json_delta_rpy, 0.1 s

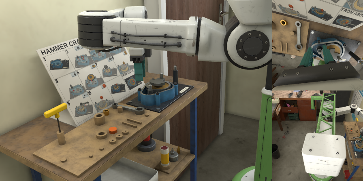R 188 -481 976, 0 0 -100, -86 -51 0, 35. Base. Camera 983 283 1376, -65 -65 -38, -68 73 -7

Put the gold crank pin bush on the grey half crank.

{"arm": {"position": {"x": 19.3, "y": -3.6, "z": -4.7}, "rotation": {"roll": 0.0, "pitch": 0.0, "yaw": 3.8}}}
